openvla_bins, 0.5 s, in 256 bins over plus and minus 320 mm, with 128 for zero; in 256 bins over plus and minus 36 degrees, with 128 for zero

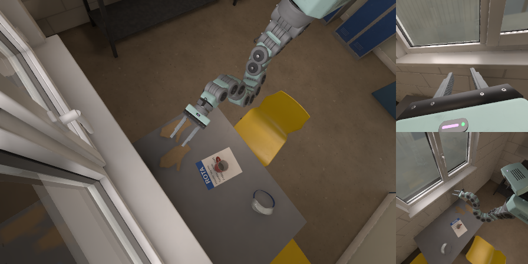R -81 31 843, -62 78 0, -78 -62 -3, 48. Base. Camera 2171, 19 -31 -93

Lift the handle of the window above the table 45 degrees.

109 110 78 103 122 153 111 128 128 128
